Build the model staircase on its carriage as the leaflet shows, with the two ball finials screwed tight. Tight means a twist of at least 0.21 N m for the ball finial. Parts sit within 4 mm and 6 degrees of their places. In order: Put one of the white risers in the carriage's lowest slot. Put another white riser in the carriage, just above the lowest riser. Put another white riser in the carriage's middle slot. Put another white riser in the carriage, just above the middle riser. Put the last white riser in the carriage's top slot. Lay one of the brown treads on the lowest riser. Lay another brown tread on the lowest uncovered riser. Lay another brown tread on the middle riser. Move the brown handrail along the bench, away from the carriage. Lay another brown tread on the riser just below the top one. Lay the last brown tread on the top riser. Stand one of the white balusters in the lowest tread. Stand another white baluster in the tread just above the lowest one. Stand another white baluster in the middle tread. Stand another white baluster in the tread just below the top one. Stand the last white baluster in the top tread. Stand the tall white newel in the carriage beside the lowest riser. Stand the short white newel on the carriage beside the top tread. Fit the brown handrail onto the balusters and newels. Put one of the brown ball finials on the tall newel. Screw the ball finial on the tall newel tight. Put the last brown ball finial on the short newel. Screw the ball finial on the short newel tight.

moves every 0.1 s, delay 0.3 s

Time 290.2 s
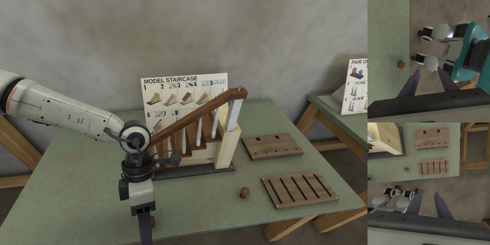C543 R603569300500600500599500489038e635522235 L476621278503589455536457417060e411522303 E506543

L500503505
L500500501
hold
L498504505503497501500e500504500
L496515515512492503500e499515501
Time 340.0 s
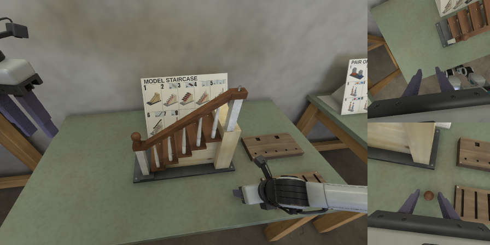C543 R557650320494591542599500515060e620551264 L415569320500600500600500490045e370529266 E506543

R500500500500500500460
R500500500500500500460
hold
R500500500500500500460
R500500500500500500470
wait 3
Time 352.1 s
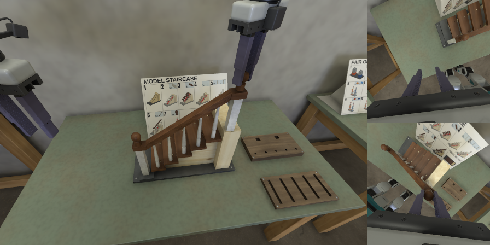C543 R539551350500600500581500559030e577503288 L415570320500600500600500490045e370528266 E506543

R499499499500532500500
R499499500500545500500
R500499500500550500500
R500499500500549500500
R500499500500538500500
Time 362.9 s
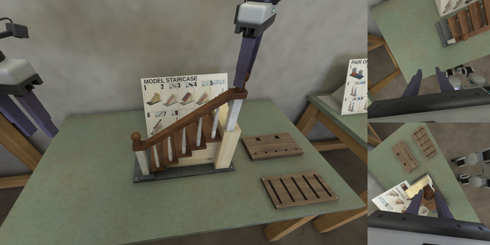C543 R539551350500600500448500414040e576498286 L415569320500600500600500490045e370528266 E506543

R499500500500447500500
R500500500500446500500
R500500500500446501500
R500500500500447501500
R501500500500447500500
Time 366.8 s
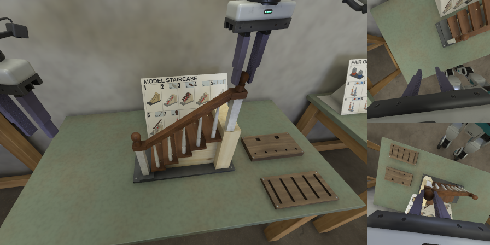C543 R539552350500600500403500477029e577508290 L415569320500600500600500490045e370528266 E506543

R500500500500553500500
R500500500500553499500
R500500500500553499500
R500500500500554500500
R500500500500554500500
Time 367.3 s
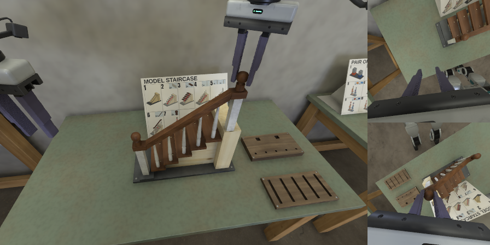C543 R539552350500600500420500560029e577506290 L415569320500600500600500490045e370528266 E506543

R500500500500553500500
R499500500500553500500
R500500499500554499500
R500500499500554499500
R499500500500553500500
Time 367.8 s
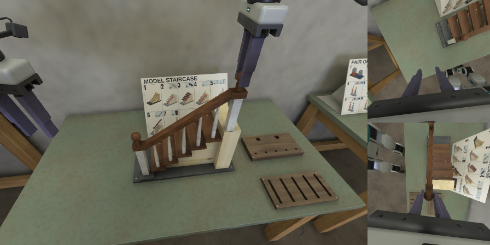C543 R539552351500600500508500600029e577505289 L415569320500600500600500490045e370528266 E506543

R499500500500553500500e499494498
R500500500500553500500
R500500500500553500500
R500499500500554500500
R500499500500554499500
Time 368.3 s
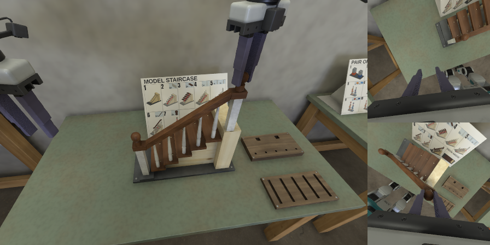C543 R539552350500600500589500546029e577503289 L415569320500600500600500490045e370528266 E506543

R500499500500553499500
R500499500500553499500
R500499500500554499500
R500499499500554499500
R500499499500553500500
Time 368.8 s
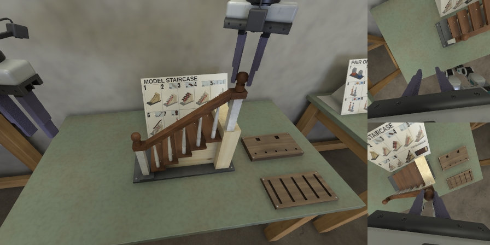C543 R539552350500600500586500449029e577502288 L415570320500600500600500490045e370528266 E506543

R500499500500553500500e497493497
R500499500500554500500
R500499500500552499500
R500499500500542499500
R500499500500530500511
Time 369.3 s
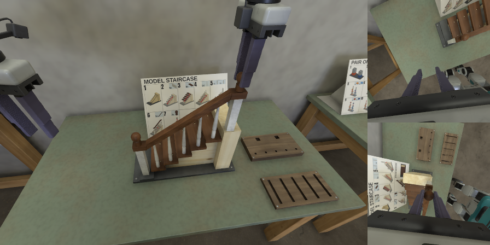C543 R539552350500600500503500400029e576499287 L415570320500600500600500490045e370528266 E506543

R500499499500516500500
R500499499500505500500
hold
R500499500500500500500
R500500500
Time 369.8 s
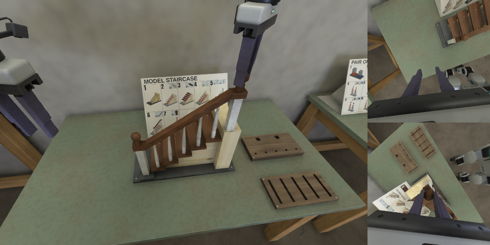C543 R539552350500600500439500421029e575497286 L415569320500600500600500490045e370528266 E506543

hold
hold
hold
R500500500500489500500
R500500500500476500500
R500501500500462500500
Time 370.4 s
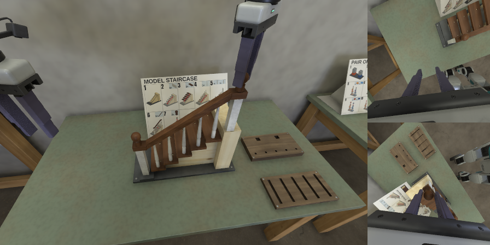C543 R539552350500600500439500421040e575497286 L415569320500600500600500490045e370528266 E506543

R500501500500452500500
R500500500500448500500
R500499500500447500500
R500500500500446500500
R500500500500446500500
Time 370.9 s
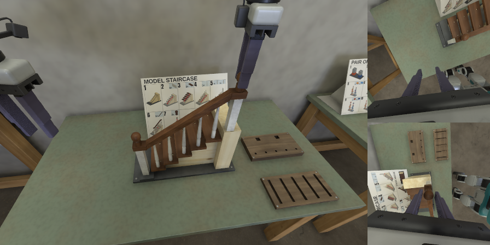C543 R539552350500600500498500400040e576499287 L415569320500600500600500490045e370528266 E506543

R500500500500447500500
R500500500500447500500
R500500500500447500500
R500500500499447500500
R500500500500447500500
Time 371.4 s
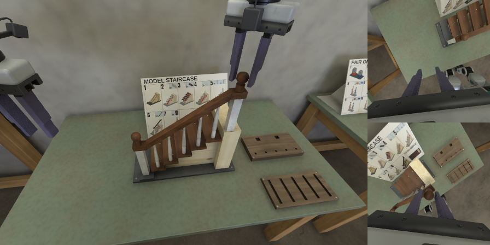C543 R539552350500600500584500445040e577501288 L415569320500600500600500490045e370528266 E506543

R499500500500446501500
R500500500500446500500
R500500500500447500500
R500500500500447500500e500500500
R500500500500447500500
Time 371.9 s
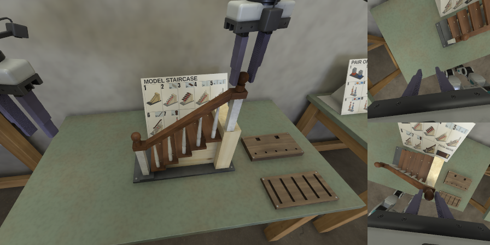C543 R539552350500600500591500542040e577504289 L415569320500600500600500490045e370528266 E506543

R500500500500447500500
R500500500499447500500
R500500500499446500500
R500501500500446500500
R500500500500447500500
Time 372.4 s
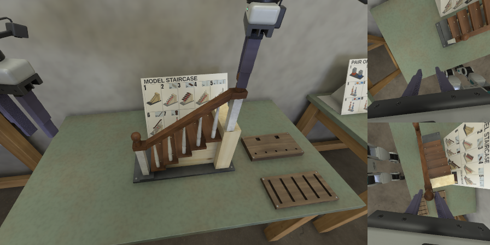C543 R539551350500600500513500599040e577505289 L415569320500600500600500490045e370528266 E506543

R501500500500447500500
R500500500499447500500
R500500500499447500500
R500500500500446501500
R500500500500448500500
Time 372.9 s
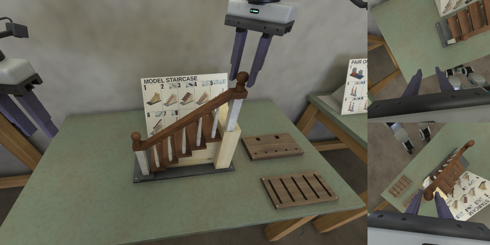C543 R539552350500600500423500563040e577506290 L415569320500600500600500490045e370528266 E506543

R500500500500458500500
R499500500500470500487
R500501500500484500500
hold
hold
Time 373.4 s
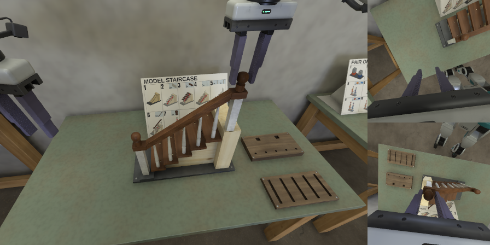C543 R539551350500600500402500479040e577508290 L415569320500600500600500490045e370528266 E506543

R500501500500500500496
R500501500500500500496
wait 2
R500501500500511500500
R500501500500525500500
R500501500500538500500
R500501500500548499500
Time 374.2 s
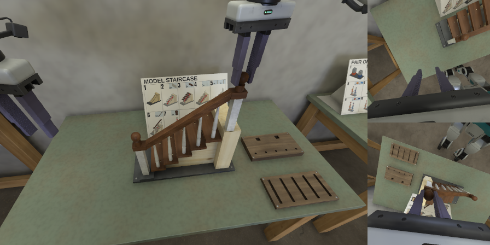C543 R539552350500600500405500470030e577508290 L415569320500600500600500490045e370528266 E506543

R500500500500553499500e499494498
R500500500500554500500
R500500500500554500500
R500500500500553500500
R500500500500553500500
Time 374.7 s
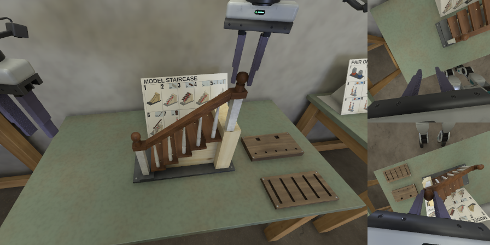C543 R539552350500600500409500542030e577507290 L415569320500600500600500490045e370528266 E506543

R500500500500554500500
R500500500500554500500
R500500500500553500500
R500500500500553500500
R500500500500553500500
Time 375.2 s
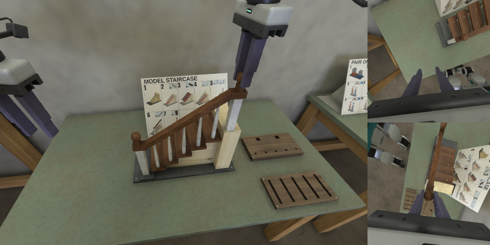C543 R539552350500600500488500599030e577506289 L415569320500600500600500490045e370528266 E506543

R500500500500554500500
R500500500499554500500
R500500499499553500500e497493498
R500500499500553499500
R500500500500553499500
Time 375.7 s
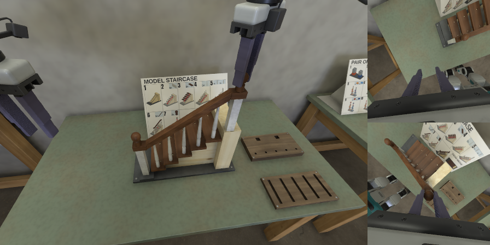C543 R539552351500600500578500563030e578504289 L415569320500600500600500490045e370528266 E506543

R500500500500554499500
R500500500500554499500
R500500500500553499500
R500500500500553500500
R500500500500553500500
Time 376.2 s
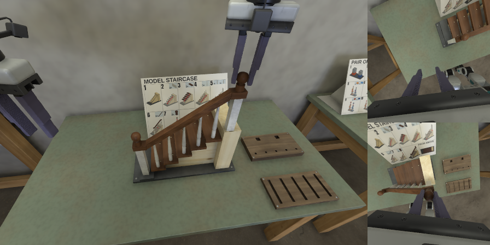C543 R539552350500600500594500467030e577502288 L415569320500600500600500490045e370528266 E506543

R500499500500554499500
R499499500500554499500
R499499500500553500500
R500499500500551500500
R500499500500542500500
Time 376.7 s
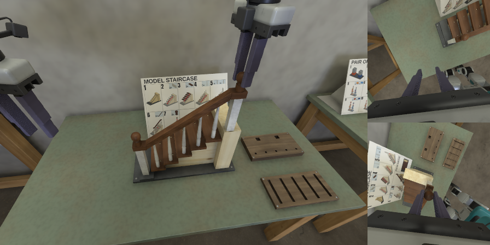C543 R539552351500600500522500403030e576500287 L415569320500600500600500490045e370528266 E506543

R500499499500531500510
R500499499500517500500
hold
hold
R500500500
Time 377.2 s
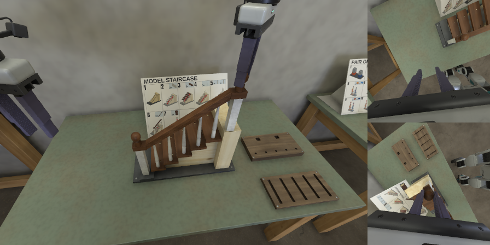C543 R539552350500600500442500418030e575498286 L415569320500600500600500490045e370528266 E506543

hold
hold
hold
R500500500500489500500
R500500500500476500500
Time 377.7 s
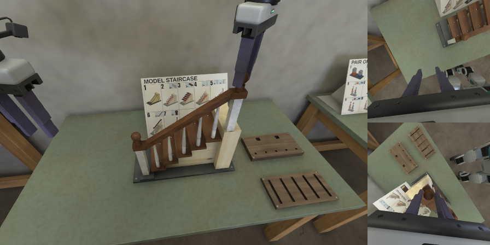C543 R539552350500600500439500421040e575498286 L415569320500600500600500490045e370528266 E506543

R500500500500462500500
R500500500500452500500
R500500500500448500500
R500500500500447500500
R500500500500447500500e501501500
